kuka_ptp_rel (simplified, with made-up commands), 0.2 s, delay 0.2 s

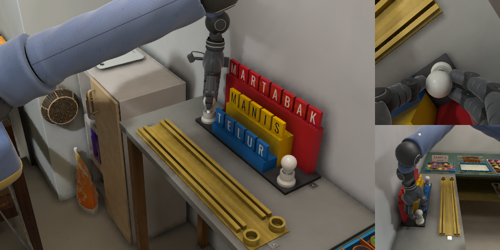R joints -60 142 51 98 -73 26 107, 771 -321 88, -13 -2 -99, 79 60 -12, 34, tips 0 -28 177, 15 28 178, -15 28 178. Torso joints 570. Camera -241 -1166 841, 61 57 -54, 68 -73 0

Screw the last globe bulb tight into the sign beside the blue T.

PTP_REL {A1 0.21, A2 0.10, A3 -0.43, A4 -0.01, A5 0.39, A6 0.34, A7 1.61}
GRIP(40.9)
SET_thumb({thumb_x 0.0, thumb_y -3.4, thumb_z 0.6})
SET_index({index_x 0.0, index_y 2.9, index_z 0.1})
SET_middle({middle_x 0.0, middle_y 2.9, middle_z 0.1})
